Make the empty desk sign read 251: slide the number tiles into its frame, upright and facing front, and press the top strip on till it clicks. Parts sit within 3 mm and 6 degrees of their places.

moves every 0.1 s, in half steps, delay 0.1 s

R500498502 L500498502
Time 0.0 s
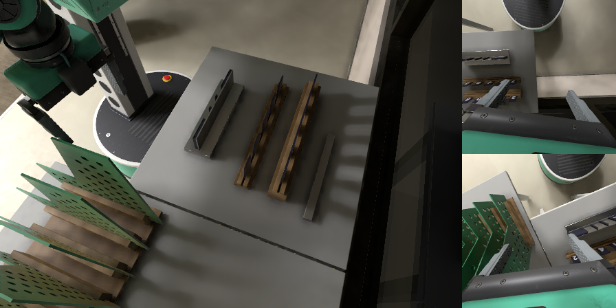C560 R444595322500600500558500582110e363579302 L520573420500600500557500582110e552559498

R501498504
R507502506502502500500
R518506512504504499500e515498497
R531512517508508500500e526496495
R544516524512510501500e538496494
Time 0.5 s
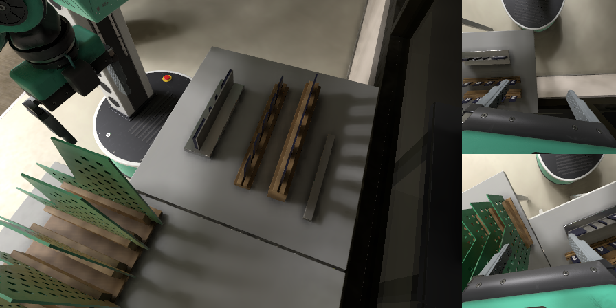C560 R446596323500600502559499581110e364579301 L520573420500600500557500582110e552558498

R555522530514514503500e551494492 L499500504
R564524536514518503500e555484493
R571528542515520505500e562480495
R576532545515524505500e568476496
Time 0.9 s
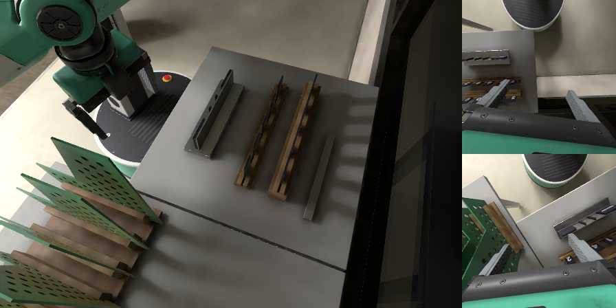C560 R459601329498599512568492573110e376576300 L520573420500600500557500582110e552558498

R580538546514530509500e574470498
R581538544512534511500e577464502 Le499506496
R581538540508538512500e578452507
R576544535503542513500e578450511
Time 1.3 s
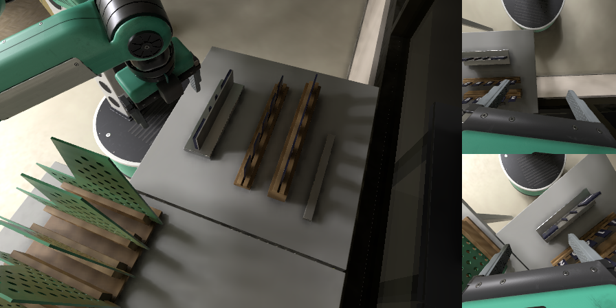C560 R476609338495597523583491556110e392568300 L520573420500600500557500582110e552559498

R573544524499546514500e578440517
R567544510495548513500e575436522
R562540495492548510500e566436524
R557534482488550508500e562436528
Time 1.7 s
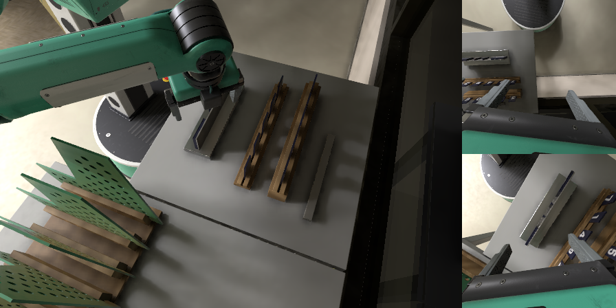C560 R489618342492597524595500530110e404559303 L520574420500600500557500582110e552559498

R552528468484550507500e555436530
R544520458481546504500e550438533
R539512451480544500500e542440534
R534504446480540498500e534446532
